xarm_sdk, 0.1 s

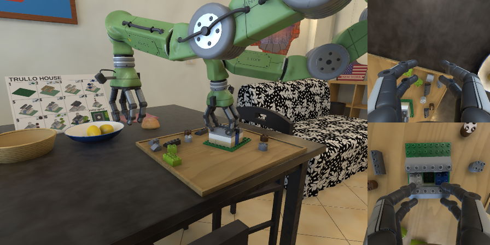R 413 0 80, 5 -19 -98, -96 -27 1, 50, tips 18 -33 147, 18 33 147, -18 33 146, -18 -33 146. L 480 332 152, 0 0 -100, 96 26 0, 45, tips 19 30 147, 18 -30 147, -18 -31 147, -18 30 147. Base. Camera -137 540 303, 80 -54 -26, -56 -83 -1
right.set_servo_cartesian([412.7, 0.4, 80.2, 179.7, -11.1, -74.5])
right.set_gripper_position(336)
right.move_thumb(18.5, -32.6, 147.1)
right.move_index(18.4, 33.2, 146.7)
right.move_middle(-18.4, 32.7, 145.9)
right.move_ring(-18.4, -32.5, 145.9)
left.set_servo_cartesian([479.8, 332.0, 151.8, -179.9, -0.2, 105.3])
left.set_gripper_position(300)
left.move_thumb(18.8, 30.1, 146.9)
left.move_index(18.4, -30.5, 146.5)
left.move_middle(-18.4, -30.7, 146.8)
left.move_ring(-18.4, 30.4, 146.9)
base.move(0.0, 0.0, 0.0)

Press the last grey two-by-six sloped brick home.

right.set_servo_cartesian([412.5, 0.7, 89.9, 179.7, -12.1, -74.6])
right.set_gripper_position(312)
right.move_thumb(17.5, -30.2, 145.5)
right.move_index(18.4, 31.8, 147.1)
right.move_middle(-18.4, 33.1, 145.0)
right.move_ring(-18.4, -33.8, 146.7)
left.set_servo_cartesian([480.7, 332.2, 151.7, -179.9, -0.2, 105.3])
left.move_thumb(18.8, 30.3, 147.0)
left.move_index(18.4, -30.2, 147.0)
left.move_middle(-18.4, -30.7, 147.2)
left.move_ring(-18.4, 30.7, 146.9)
base.move(0.1, 0.1, 0.0)
